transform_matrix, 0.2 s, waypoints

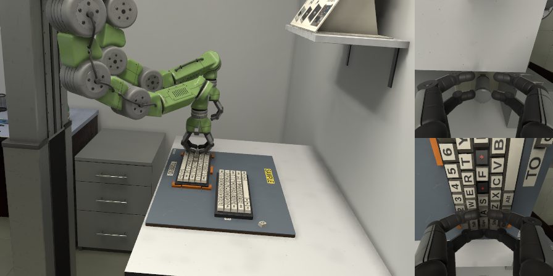R 388 212 37, 0 15 -99, -100 0 0, 10, tips 18 -13 131, 18 13 131, -18 8 129, -18 -8 129. L 410 482 92, 0 5 -100, -100 0 0, 28, tips 18 22 130, 18 -22 131, -18 -22 131, -18 22 131. Base. Camera 459 -1273 575, -2 95 -31, 100 5 7
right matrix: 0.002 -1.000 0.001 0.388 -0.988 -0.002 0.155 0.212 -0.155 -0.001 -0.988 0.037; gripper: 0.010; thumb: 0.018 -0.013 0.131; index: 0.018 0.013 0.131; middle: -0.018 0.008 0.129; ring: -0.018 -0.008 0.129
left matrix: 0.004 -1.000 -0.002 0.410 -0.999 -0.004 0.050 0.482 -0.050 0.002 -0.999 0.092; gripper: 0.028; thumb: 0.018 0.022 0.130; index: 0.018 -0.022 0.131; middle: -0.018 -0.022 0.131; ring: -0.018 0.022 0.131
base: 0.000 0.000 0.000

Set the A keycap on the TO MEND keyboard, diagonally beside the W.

right matrix: -0.012 -1.000 -0.001 0.387 -0.988 0.012 0.155 0.212 -0.155 0.003 -0.988 0.037; thumb: 0.018 -0.014 0.131; index: 0.018 0.014 0.131; middle: -0.018 0.007 0.129; ring: -0.018 -0.009 0.129
left matrix: 0.004 -1.000 -0.002 0.409 -0.998 -0.004 0.066 0.482 -0.066 0.002 -0.998 0.093; gripper: 0.029; thumb: 0.018 0.022 0.131
